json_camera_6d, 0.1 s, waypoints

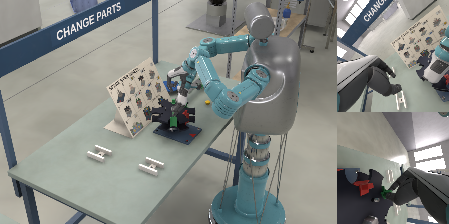R 29 8 2203, -48 76 44, 0 50 -87, 0, tips 15 37 124, 17 55 126, 6 45 62. L 35 -101 2017, -1 84 54, 96 16 -22, 14, tips 15 -27 124, 15 -67 125, 7 -44 74. Base. Camera 1348, 1 -84 -54
{"right": {"position": [0.029, 0.008, 2.203], "rotation": [0.877, 0.416, 0.239, 0.001, 0.498, -0.867], "gripper": 0.000, "thumb": [0.015, 0.037, 0.124], "index": [0.017, 0.055, 0.126], "middle": [0.006, 0.045, 0.062]}, "left": {"position": [0.035, -0.101, 2.017], "rotation": [0.268, -0.518, 0.812, 0.963, 0.156, -0.218], "gripper": 0.014, "thumb": [0.015, -0.027, 0.124], "index": [0.015, -0.067, 0.125], "middle": [0.007, -0.044, 0.074]}, "base": [0.000, 0.000, 0.000]}

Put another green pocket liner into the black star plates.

{"right": {"position": [0.029, 0.011, 2.206], "rotation": [0.877, 0.417, 0.237, 0.000, 0.495, -0.869], "gripper": 0.000, "thumb": [0.020, 0.064, 0.111], "index": [0.022, 0.025, 0.110], "middle": [0.006, 0.045, 0.062]}, "left": {"position": [0.034, -0.101, 2.019], "rotation": [0.260, -0.520, 0.814, 0.966, 0.152, -0.211], "gripper": 0.014, "thumb": [0.015, -0.026, 0.125], "index": [0.015, -0.067, 0.126], "middle": [0.007, -0.044, 0.074]}, "base": [0.000, -0.001, 0.001]}
